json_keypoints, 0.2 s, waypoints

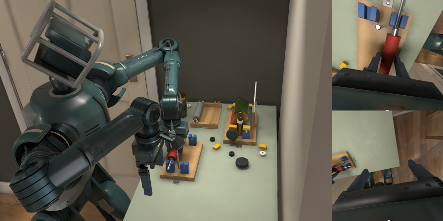R 363 -201 271, 0 -1 -100, 0 -100 1, 110. L 320 181 57, 0 0 -100, -100 0 0, 39. Base. Camera 635 -919 957, -25 81 -53, 97 23 -9
{"right": {"points": [363.1, -199.7, 390.8, 363.1, -135.6, 270.4, 363.1, -265.6, 271.3]}, "left": {"points": [320.5, 180.7, 177.1, 290.9, 181.2, 57.2, 349.8, 181.3, 57.1]}, "base": [0.0, 0.0, 0.000]}

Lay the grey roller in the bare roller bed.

{"right": {"points": [363.1, -199.7, 390.9, 363.0, -135.6, 270.4, 363.1, -265.6, 271.4]}, "left": {"points": [320.5, 180.6, 191.0, 291.0, 181.1, 71.0, 349.9, 181.2, 71.0]}, "base": [-0.2, 0.1, 0.000]}
